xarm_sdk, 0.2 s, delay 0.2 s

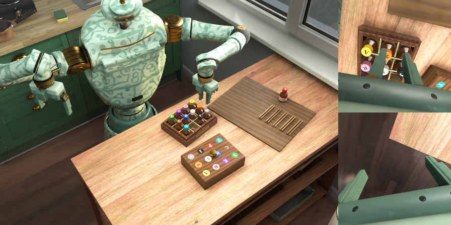R 362 -393 329, -1 1 -100, 74 67 0, 110. L 415 228 121, -1 0 -100, 96 28 -1, 31. Base. Camera 1412 -433 1237, -64 31 -71, 47 88 -4
right.set_servo_cartesian([362.1, -393.1, 329.0, -180.0, -0.5, 132.0])
right.set_gripper_position(850)
left.set_servo_cartesian([415.4, 227.6, 121.3, -179.5, -0.4, 106.5])
left.set_gripper_position(236)
base.move(0.0, 0.0, 0.0)

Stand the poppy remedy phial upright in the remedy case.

right.set_servo_cartesian([362.0, -392.6, 329.2, -179.9, -0.5, 132.0])
left.set_servo_cartesian([439.5, 323.4, 126.8, -179.4, -0.2, 106.5])
left.set_gripper_position(298)
base.move(0.1, 0.0, 0.0)
